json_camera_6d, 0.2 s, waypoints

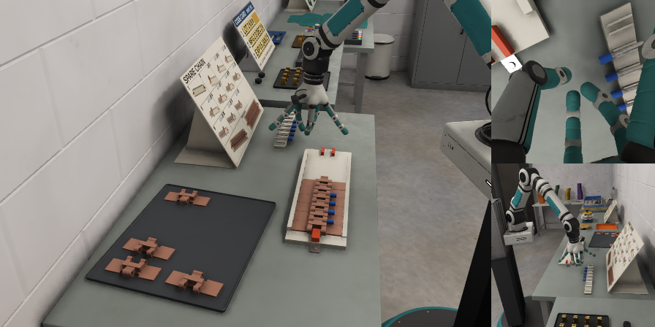R 189 -107 1491, -7 89 44, 0 -44 90, 18, tips 0 -16 146, 111 -36 131, 10 14 146, -10 14 146, -111 -36 131. Base. Camera 703, -2 -87 -50
{"arm": {"position": [0.189, -0.107, 1.491], "rotation": [-0.998, -0.059, -0.032, -0.003, -0.444, 0.896], "gripper": 0.018, "thumb": [0.000, -0.016, 0.146], "index": [0.111, -0.036, 0.131], "middle": [0.010, 0.014, 0.146], "ring": [-0.010, 0.014, 0.146], "little": [-0.111, -0.036, 0.131]}, "base": [0.000, 0.000, 0.000]}

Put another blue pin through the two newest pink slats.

{"arm": {"position": [0.184, -0.134, 1.545], "rotation": [-0.969, -0.176, 0.171, 0.230, -0.416, 0.880], "gripper": 0.017, "thumb": [0.000, -0.017, 0.146], "index": [0.113, -0.036, 0.129], "middle": [0.010, 0.014, 0.146], "ring": [-0.010, 0.014, 0.146], "little": [-0.113, -0.037, 0.129]}, "base": [0.000, 0.000, 0.000]}
